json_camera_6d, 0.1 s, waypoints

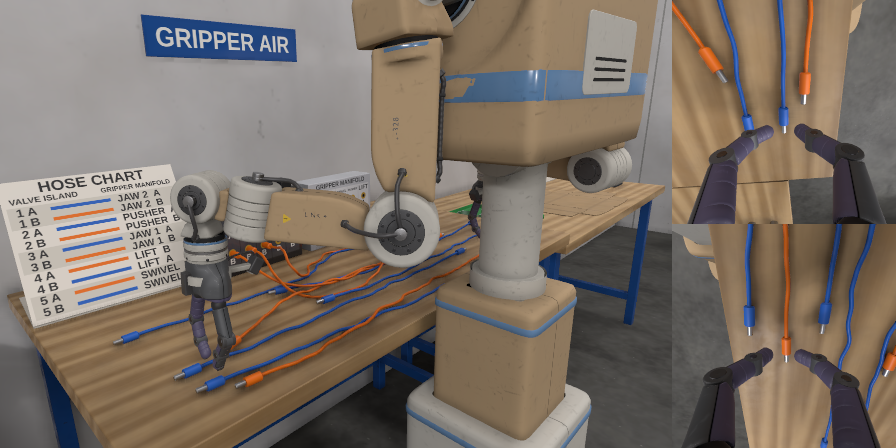R 398 28 1215, 7 95 30, -68 -17 71, 24, tips 0 -21 146, 0 20 146. L -182 191 681, -1 97 23, 66 18 -73, 23, tips 0 20 146, 0 -20 147. Base. Camera 416, -3 -96 -27
{"right": {"position": [0.398, 0.028, 1.215], "rotation": [-0.731, 0.256, -0.633, -0.679, -0.173, 0.714], "gripper": 0.024, "thumb": [0.000, -0.021, 0.146], "index": [0.000, 0.020, 0.146]}, "left": {"position": [-0.182, 0.191, 0.681], "rotation": [0.752, -0.142, 0.644, 0.659, 0.178, -0.731], "gripper": 0.023, "thumb": [0.000, 0.020, 0.146], "index": [0.000, -0.020, 0.147]}, "base": [0.000, 0.000, 0.000]}

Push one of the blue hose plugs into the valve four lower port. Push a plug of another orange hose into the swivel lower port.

{"right": {"position": [0.394, 0.032, 1.216], "rotation": [-0.720, 0.311, -0.621, -0.685, -0.174, 0.707], "gripper": 0.023, "thumb": [0.000, -0.021, 0.146], "index": [0.000, 0.018, 0.146]}, "left": {"position": [-0.180, 0.195, 0.684], "rotation": [0.750, -0.082, 0.657, 0.659, 0.177, -0.731], "gripper": 0.022, "thumb": [0.000, 0.019, 0.146], "index": [0.000, -0.018, 0.147]}, "base": [0.000, 0.000, 0.000]}
